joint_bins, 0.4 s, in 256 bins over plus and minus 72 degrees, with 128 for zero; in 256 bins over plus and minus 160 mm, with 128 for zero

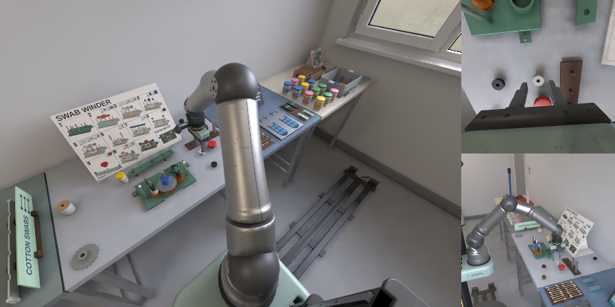R joints 34 40 20 94 -17 49 -97, 567 -187 52, 0 0 -100, 100 -1 0, 44. Torso joints 444. Base. Camera -6 99 675, 53 -43 -73, -64 -77 0

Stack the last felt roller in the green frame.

128 129 128 128 128 127 128 101 128 128 128 128
